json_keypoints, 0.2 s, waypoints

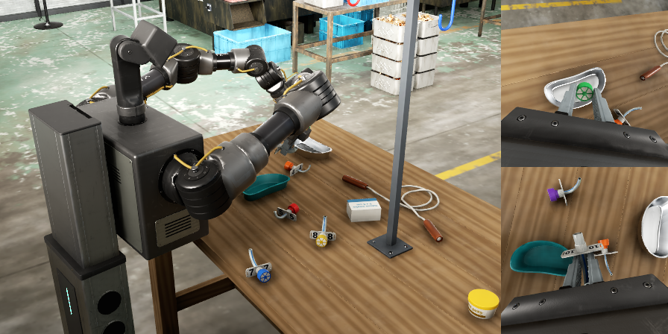R 605 81 910, -1 43 -90, 95 28 12, 13. L 785 193 913, 43 -39 -82, -59 -80 7, 29. Base. Camera -577 -1256 1749, 55 71 -45, 78 -62 -2
{"right": {"points": [606.4, 29.3, 1017.7, 589.3, 76.8, 907.6, 620.5, 85.9, 911.5]}, "left": {"points": [733.2, 239.3, 1010.9, 770.2, 173.0, 914.8, 799.3, 212.7, 911.2]}, "base": [0.0, 0.0, 0.000]}

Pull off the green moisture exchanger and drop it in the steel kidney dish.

{"right": {"points": [597.7, 32.5, 1017.9, 586.5, 76.3, 906.3, 605.4, 82.7, 908.7]}, "left": {"points": [740.1, 234.0, 1000.1, 792.7, 186.3, 902.7, 804.4, 204.2, 902.6]}}
